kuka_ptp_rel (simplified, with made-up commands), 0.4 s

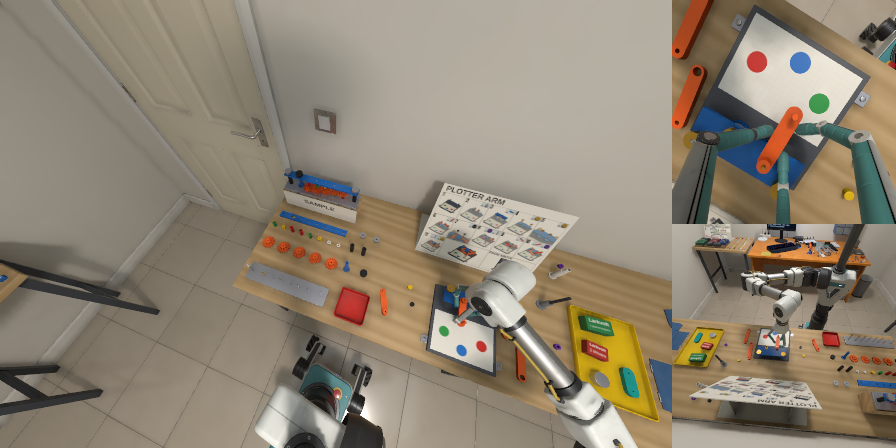R joints 110 61 -83 122 100 -105 -37, 541 -291 867, -5 -9 -99, -16 98 -8, 34, tips 0 -22 201, 22 11 199, -21 11 198. Torso joints 181. Base. Camera 239 23 1679, 44 24 -87, 47 -88 -1

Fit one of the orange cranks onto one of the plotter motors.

GRIP(56.5)
SET_thumb({thumb_x 0.0, thumb_y -11.7, thumb_z -0.9})
SET_index({index_x 7.7, index_y 6.2, index_z 0.6})
SET_middle({middle_x -8.7, middle_y 7.0, middle_z 0.6})
